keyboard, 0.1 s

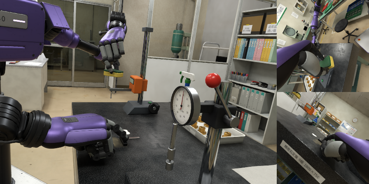R -82 388 609, 39 88 27, 73 -47 49, 0, tips 57 137 165, 51 193 212, 10 70 112, -17 66 103, -39 66 96. L -124 153 1153, 29 95 -13, 30 4 95, 27, tips 26 -44 218, 26 -119 220, 11 -76 127, -17 -71 114, -37 -69 103. Camera 360, 2 23 97, 99 -10 0

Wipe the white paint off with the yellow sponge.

L> a3 r1 s22 q4 x15
